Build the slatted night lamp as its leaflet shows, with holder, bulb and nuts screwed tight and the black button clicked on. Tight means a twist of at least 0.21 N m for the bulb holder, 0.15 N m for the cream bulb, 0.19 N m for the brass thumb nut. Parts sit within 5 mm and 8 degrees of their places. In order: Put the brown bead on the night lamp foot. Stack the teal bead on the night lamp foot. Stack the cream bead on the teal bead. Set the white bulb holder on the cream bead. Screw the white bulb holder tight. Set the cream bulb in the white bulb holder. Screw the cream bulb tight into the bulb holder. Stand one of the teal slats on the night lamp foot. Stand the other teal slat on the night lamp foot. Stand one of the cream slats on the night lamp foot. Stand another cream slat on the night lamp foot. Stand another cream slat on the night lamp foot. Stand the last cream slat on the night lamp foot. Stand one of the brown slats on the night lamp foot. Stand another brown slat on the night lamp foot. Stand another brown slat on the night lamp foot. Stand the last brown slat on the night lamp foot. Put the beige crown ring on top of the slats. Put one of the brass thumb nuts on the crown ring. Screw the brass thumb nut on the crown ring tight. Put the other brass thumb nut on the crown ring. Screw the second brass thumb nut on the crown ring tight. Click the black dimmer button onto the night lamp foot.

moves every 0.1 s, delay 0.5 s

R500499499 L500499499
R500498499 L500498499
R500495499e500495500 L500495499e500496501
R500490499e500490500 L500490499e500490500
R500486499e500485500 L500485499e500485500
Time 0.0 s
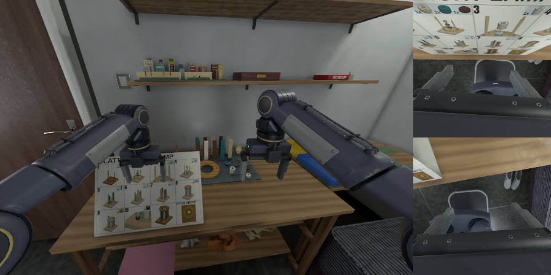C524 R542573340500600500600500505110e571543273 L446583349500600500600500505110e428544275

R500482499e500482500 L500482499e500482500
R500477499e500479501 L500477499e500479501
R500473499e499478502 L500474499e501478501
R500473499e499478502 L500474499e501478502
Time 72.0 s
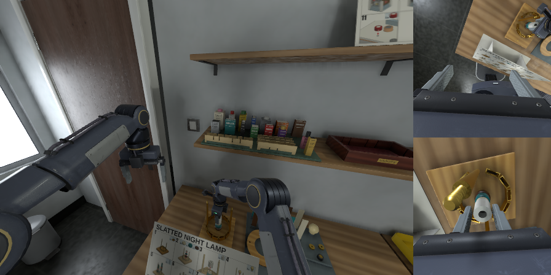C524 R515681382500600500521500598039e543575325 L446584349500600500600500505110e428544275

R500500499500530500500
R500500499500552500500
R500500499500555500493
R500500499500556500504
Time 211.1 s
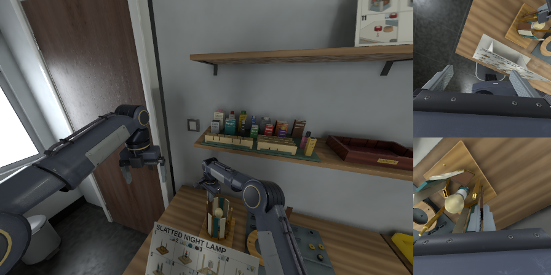C524 R504658394500600500433500574004e540579327 L446584349500600500600500505110e428544275

R500503499
hold
hold
hold
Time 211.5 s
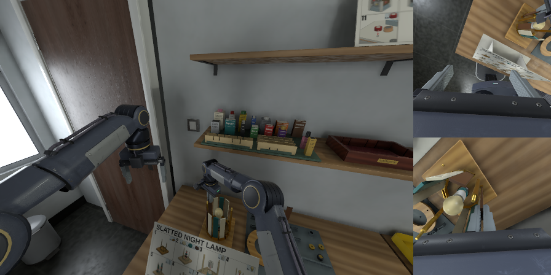C524 R504661394500600500433500574004e540580327 L446584349500600500600500505110e428544275

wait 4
R500499498500500500515
R500499498500500500513
hold
R500499499500500501500
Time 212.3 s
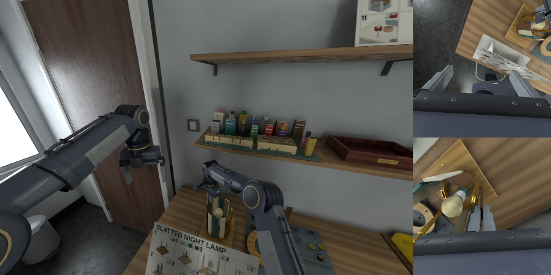C524 R504662394500600500433500574004e540580328 L446584349500600500600500505110e428544275

hold
hold
R501494499
R501481499
R504473495500503500507
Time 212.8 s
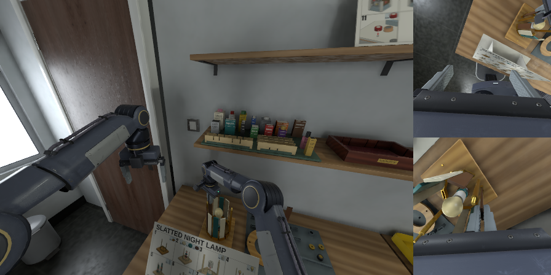C524 R504662394500600500433500574017e540580328 L446584349500600500600500505110e428544275

R510474488500506500500
R519482480500509500500
R529489472500512500500
R536493467500515500500
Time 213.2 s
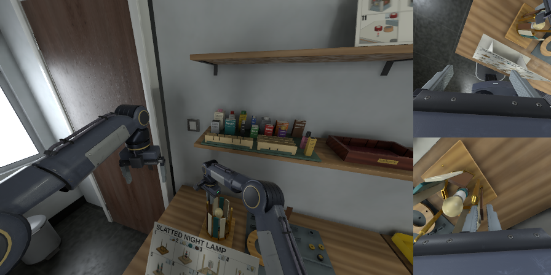C524 R504657394500600500433500574017e540579327 L446584349500600500600500505110e428544275

R539492466500515500500
R542491467500515500500e524473470
R545492469499515500500
R546497473499514500500
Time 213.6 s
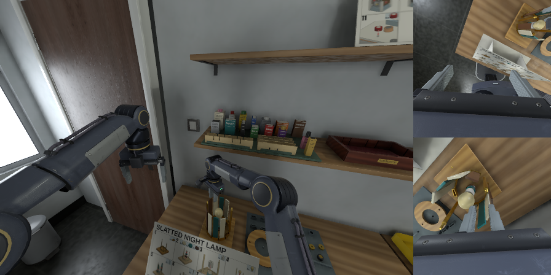C524 R513650384500600500445500583024e547568320 L446584349500600500600500505110e428544275

R547506477500514500500
R548513480500514500500
R548517484499514500500
R550519489499515500500
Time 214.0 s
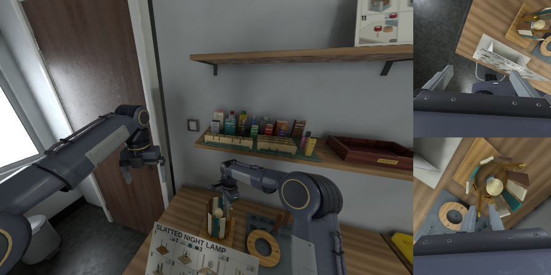C524 R529647373500600501462499593024e558556307 L446584349500600500600500505110e428544275

R550520495500514499500
R548515502500514499500
R550508509500515500500
R551500515500515500500
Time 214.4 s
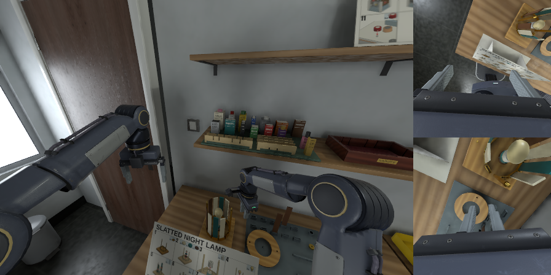C524 R549652365499600500482500598024e567553300 L446584349500600500600500505110e428544275

R549495517500515500500
R544493517500514500500
R540493515500513499500
R530497512501510499500
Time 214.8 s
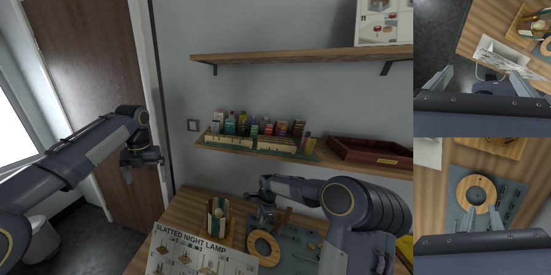C524 R570659366500600500504500600024e573556301 L446584349500600500600500505110e428544275

R518504507501506500500
R509507503500504500500
R503504500
hold
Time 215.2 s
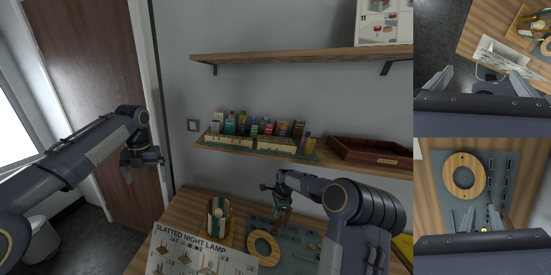C524 R589656373500600499525501597024e578561305 L446584349500600500600500505110e428544275

hold
hold
hold
hold
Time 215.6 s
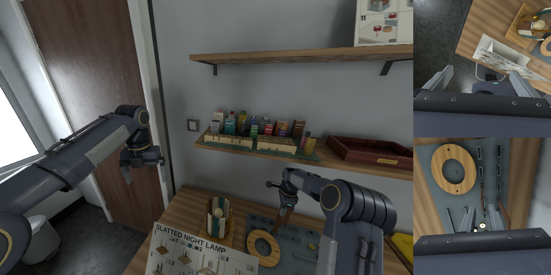C524 R594659375500600500531501595024e579563307 L446584349500600500600500505110e428544275

R499499500
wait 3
R499509499
R498518499500499500500
R498518499
R499513499501499500476
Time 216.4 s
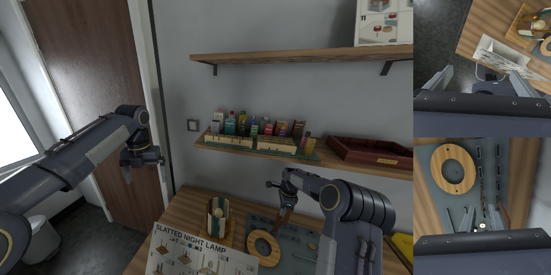C524 R594659375500600500531500595024e579563307 L446584349500600500600500505110e428544275

R500507499501500500500
hold
R500500499
hold
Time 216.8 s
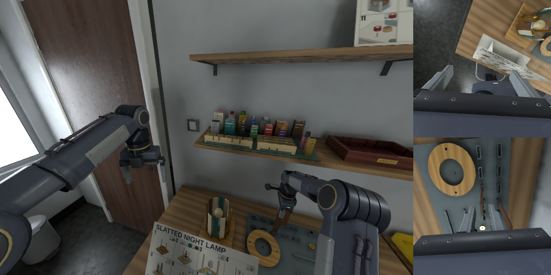C524 R594664375500600499530501595024e580566309 L446584349500600500600500505110e428544275

hold
R499499499
hold
hold
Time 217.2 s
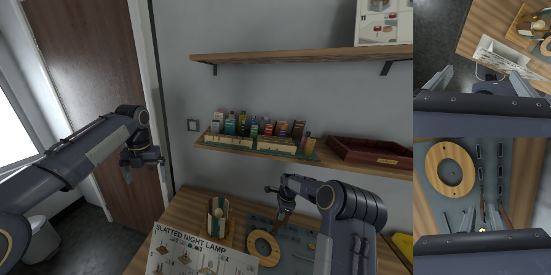C524 R594666375500600500530500595024e580566310 L446584349500600500600500505110e428544275

hold
R500486499
R499474498500499500500
R494472492500496500500
R488479485500491500500
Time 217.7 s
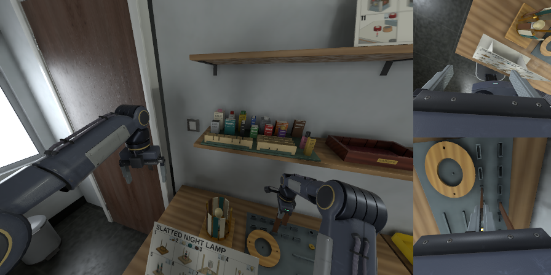C524 R594666375500600500530500595004e580566310 L446584349500600500600500505110e428544275

R477484478500487500500
R468486475500484500500
R460487479500482500500
R456486486499482500500
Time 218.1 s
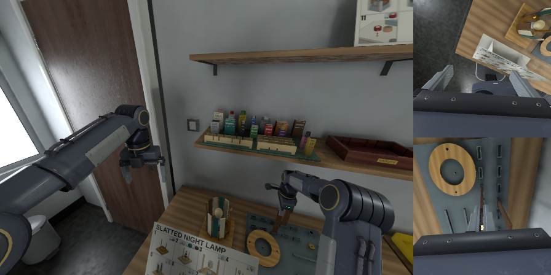C524 R593659374500600500528500596004e579563306 L446584349500600500600500505110e428544275

R454487491499482500500e486490493
R454487494500482500500
R453487496500481500500
R454487498500481500500
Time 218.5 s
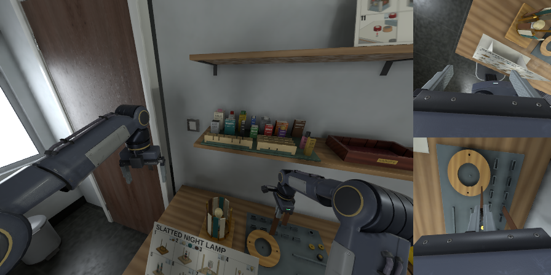C524 R581653365500600501506499600004e577555297 L446584349500600500600500505110e428544275

R453489500500481500500
R453492502500482500500
R452497504500482501500
R453503507500482501500
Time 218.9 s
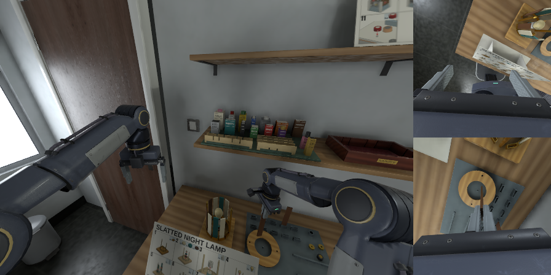C524 R559647363500600500475500597004e572551294 L446584349500600500600500505110e428544275

R459511511500482500500
R466518513500484500500
R478521510500489500500
R489520506501493500500
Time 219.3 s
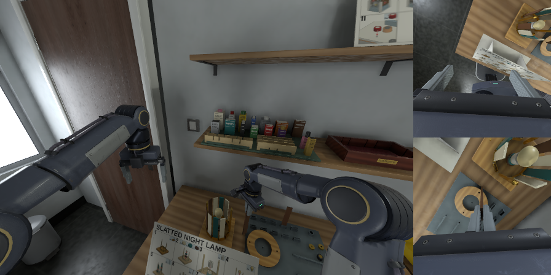C524 R542644364500600500453500588004e566551298 L446584349500600500600500505110e428544275

R496512502
R500504499
hold
hold
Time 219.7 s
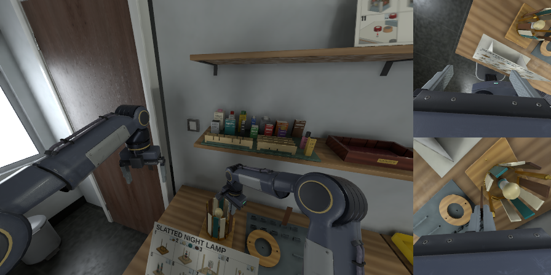C524 R528651369501600499435501576004e560557307 L446584349500600500600500505110e428544275

hold
hold
hold
R501499499
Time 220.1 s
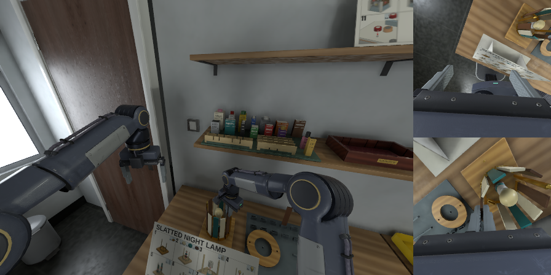C524 R526655369500600500433500574004e559558309 L446584349500600500600500505110e428544275

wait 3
R500500499
R499501499
R498503499
R499504499
R500504499
R501505499
R500505499
R500505499
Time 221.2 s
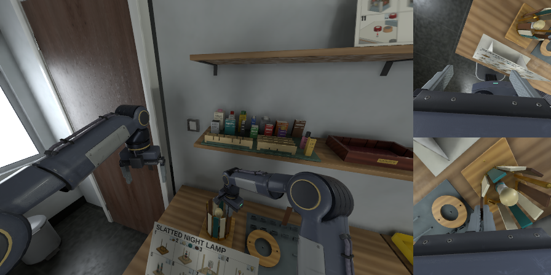C524 R526655370500600500433500574004e559558309 L446584349500600500600500505110e428544275

R500505499
R500505499
R500504499
R500504499
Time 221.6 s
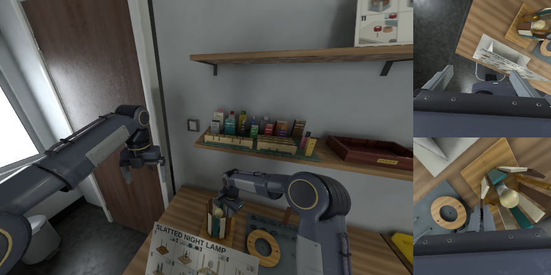C524 R526657370500600500433500574004e559559310 L446584349500600500600500505110e428544275

R500504499
R500505499
R500504499
hold
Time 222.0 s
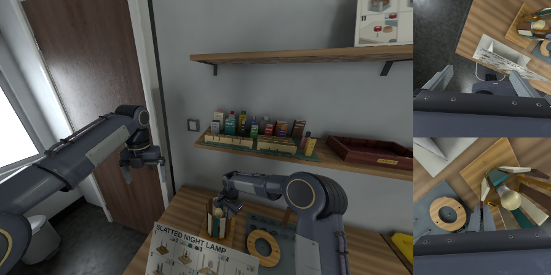C524 R526660369500600500433500574004e559560311 L446584349500600500600500505110e428544275

hold
hold
R500499499500500500514
R500499499500500500513
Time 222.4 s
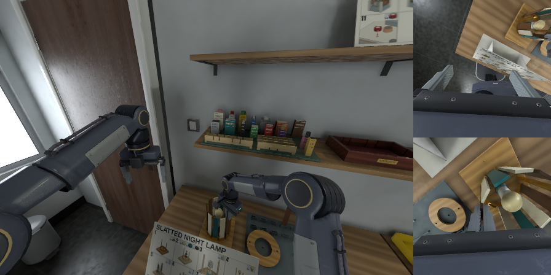C524 R526662370500600500433500574004e559560312 L446584349500600500600500505110e428544275

hold
hold
R501491499
R501477499500501501500
R505468497500504501507
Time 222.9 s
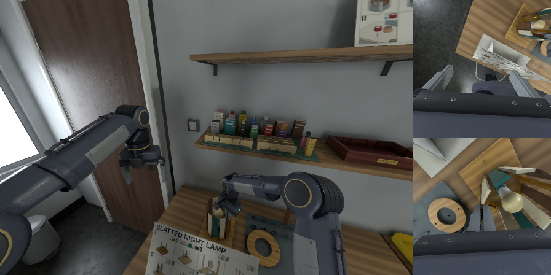C524 R526662369500600500433500574012e558561312 L446584349500600500600500505110e428544275

R512467494500507500500
R522476495500509500500
R534486501500511500500
R544498508500513500500
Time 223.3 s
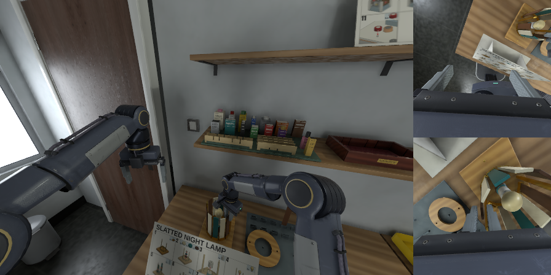C524 R526658369500600500433500574017e559559310 L446584349500600500600500505110e428544275

R547510514500515500500
R547517519500515500500
R547520523500515500500
R545520525500515500500
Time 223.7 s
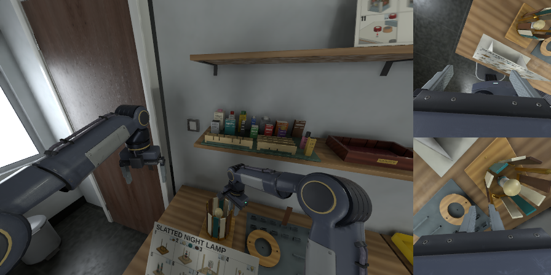C524 R535648369500600501443499582024e564555304 L446584349500600500600500505110e428544275

R545521525500516499500
R544518526500516499500
R545513529500516500500
R545505530501515500500
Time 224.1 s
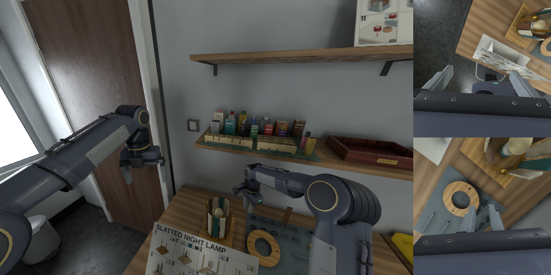C524 R555654377499600500462500593024e569560308 L446584349500600500600500505110e428544275

R546500530501515499500
R546495525501515500500
R545493515500514500500
R543491500500514500500
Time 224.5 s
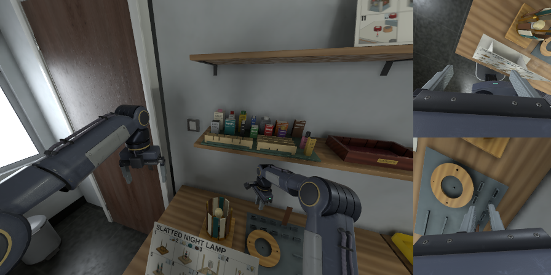C524 R574661389500600499485501599024e573571317 L446584349500600500600500505110e428544275

R541490484501514499500
R536489474501513499500
R528491470500511500500
R520497474500509500500
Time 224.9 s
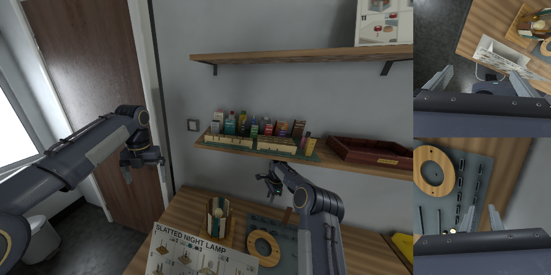C524 R596660399500600499509501600024e578584324 L446584349500600500600500505110e428544275

R512504482500506500500
R505506489
R501503495
hold
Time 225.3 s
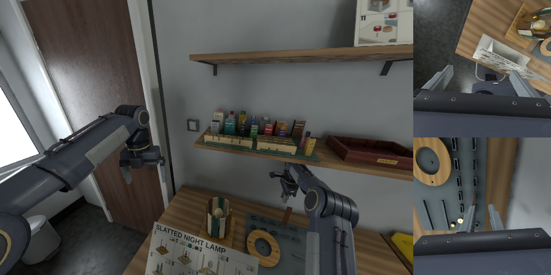C524 R609657390500600500526500597024e585579318 L446584349500600500600500505110e428544275

hold
hold
hold
R498499499
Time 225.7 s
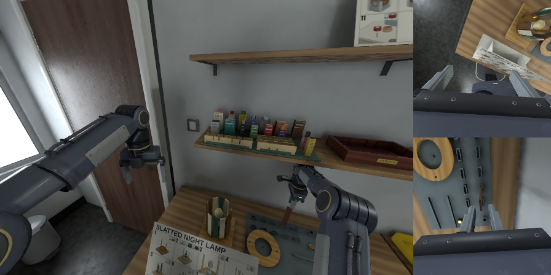C524 R613659385500600500531500595024e587577315 L446584349500600500600500505110e428544275

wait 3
R498508499
R498517499
R498519499500499500500
R499513499500499500476
R499507499
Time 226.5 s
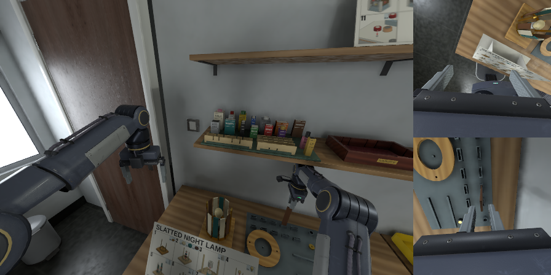C524 R612659385500600500531500595024e586577315 L446584349500600500600500505110e428544275

R500503499
hold
hold
hold
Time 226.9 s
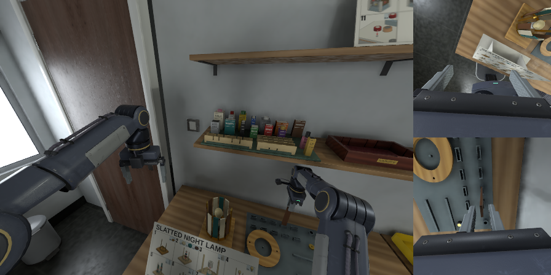C524 R612665385500600500530500595024e587579316 L446584349500600500600500505110e428544275

hold
hold
R499487499
R499477498
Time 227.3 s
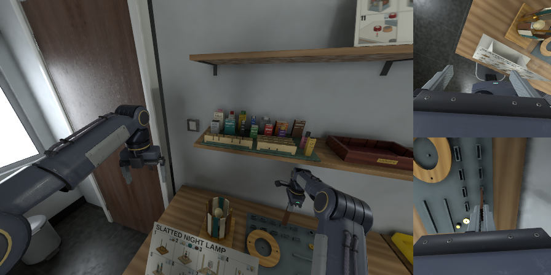C524 R612667385500600500530500595004e587580317 L446584349500600500600500505110e428544275

R499480492501501500500e495487493
R501491486
R507500480500501500500
R516504476
R529501478500503500500
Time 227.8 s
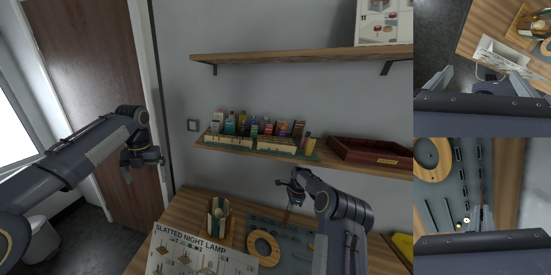C524 R612662385500600500530500595004e587578315 L446584349500600500600500505110e428544275

R539496480500506500500
R538491482500507500500
R530489482500508500500
R516489477500509499500
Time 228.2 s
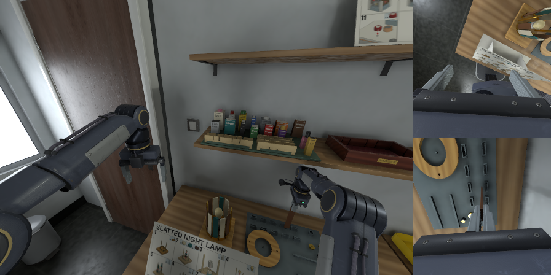C524 R615661378500600500531500595004e587572311 L446584349500600500600500505110e428544275

R499491473500510499500
R481492469500511500500
R467494467500512500500
R456496472499513500500
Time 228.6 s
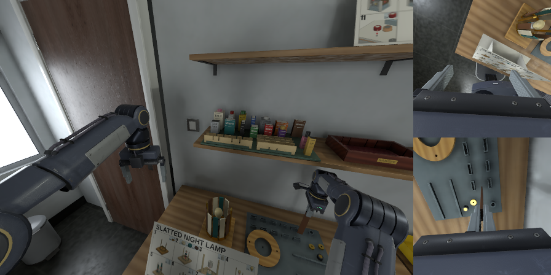C524 R630658370499600500540500592004e593573307 L446584349500600500600500505110e427544275

R450497482499513500500
R448499495499514500500
R447500505500514500500
R448500515500514501500
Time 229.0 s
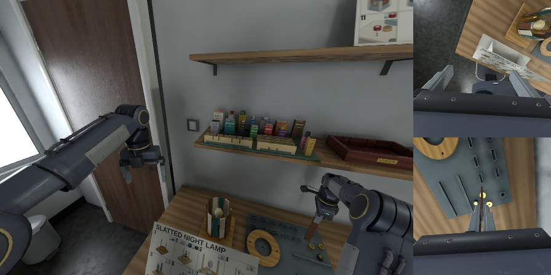C524 R624656358500600501555499584004e589561297 L446584349500600500600500505110e427544275

R450499520500514501500
R451498524500514500500
R450496525500513500500
R452494522500511501500
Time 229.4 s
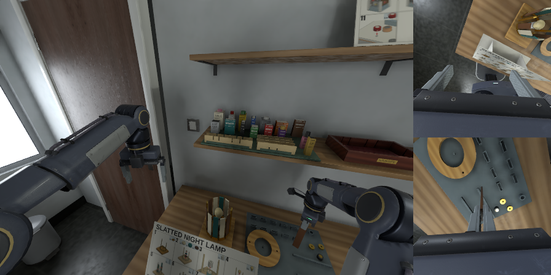C524 R603655355501600500570499571004e581554293 L446584349500600500600500505110e428544275

R451493520501510501500
R453499519501510500500
R454506519500510500500
R452505519500511500500
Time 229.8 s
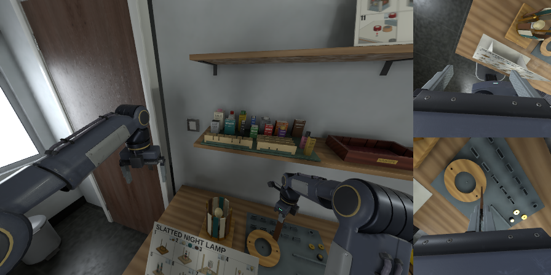C524 R582655365501600500583500556004e573554299 L446584349500600500600500505110e428544275

R451498519501511500500
R451493518501511500500
R453491517500510501500
R459492515500509501500
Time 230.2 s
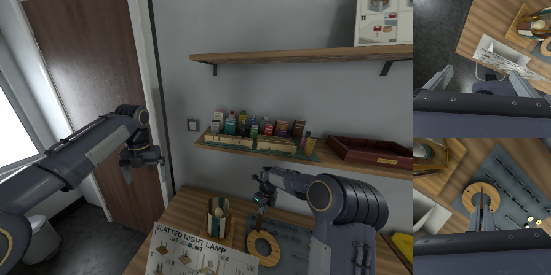C524 R562655374500600500591500542004e564557306 L446584349500600500600500505110e428544275

R468495511500507500500
R479501507
R489507503500501500500
R496507501
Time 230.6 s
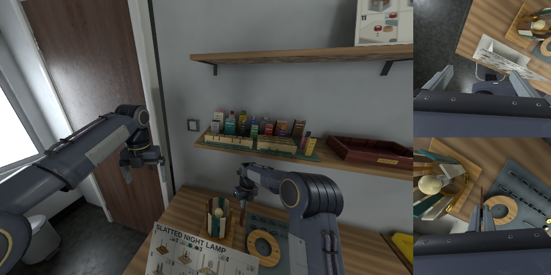C524 R541653382500600500596500527004e553560312 L446584349500600500600500505110e428544275

hold
hold
hold
hold
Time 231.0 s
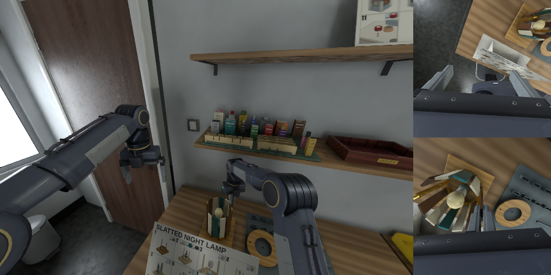C524 R532654386500600500598500521004e547563315 L446584349500600500600500505110e428544275

hold
R502499498
hold
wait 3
R500501500
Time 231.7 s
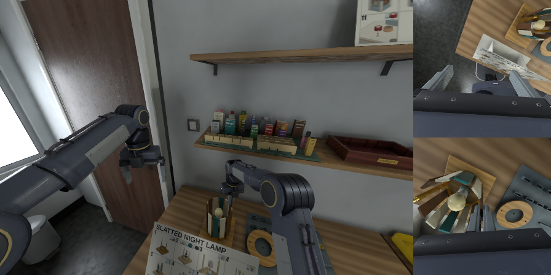C524 R531654386500600500598500521004e547563316 L446584349500600500600500505110e428544275

R499502500
R499503500
R500503499
R501504499
R500505499
